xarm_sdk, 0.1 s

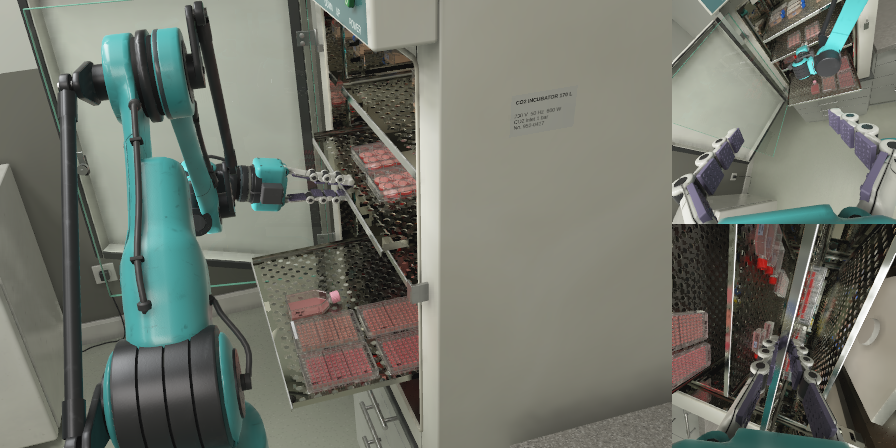R 598 -478 269, 0 -97 -24, 0 -24 97, 16. L 556 98 500, 36 -78 -52, -92 -22 -31, 116. Camera -443 -240 815, 85 -18 -50, -25 -97 -7
right.set_servo_cartesian([598.2, -478.5, 269.4, 103.7, 0.0, -0.1])
right.set_gripper_position(118)
left.set_servo_cartesian([556.2, 98.1, 500.3, -149.0, -52.7, -102.2])
left.set_gripper_position(850)

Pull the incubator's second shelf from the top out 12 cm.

right.set_servo_cartesian([598.0, -441.0, 268.5, 105.1, 0.2, 0.0])
right.set_gripper_position(56)
left.set_servo_cartesian([556.4, 98.3, 500.2, -148.9, -52.7, -102.4])
